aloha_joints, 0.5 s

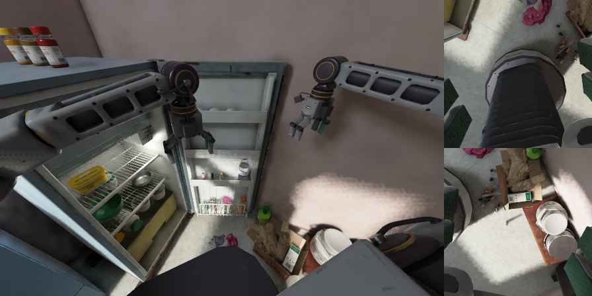R joints 16 107 -6 104 108 -96 12, 444 -546 1017, 0 0 -100, 0 -100 0, 112. L joints 99 10 -79 86 -82 102 -101, 499 -95 1016, 0 0 -100, 0 -100 0, 112. Torso joints 222. Head -23 36. Camera 106 -38 1323, 74 -32 -59, -39 -92 0
[1.730, 0.167, -1.386, 1.509, -1.425, 1.788, -1.768, 1.00, 0.273, 1.862, -0.101, 1.815, 1.888, -1.672, 0.206, 1.00, 0.222, -0.403, 0.628]

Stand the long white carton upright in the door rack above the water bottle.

[1.740, 0.164, -1.384, 1.503, -1.417, 1.793, -1.769, 1.00, 0.261, 1.867, -0.081, 1.808, 1.895, -1.681, 0.204, 1.00, 0.167, -0.403, 0.628]
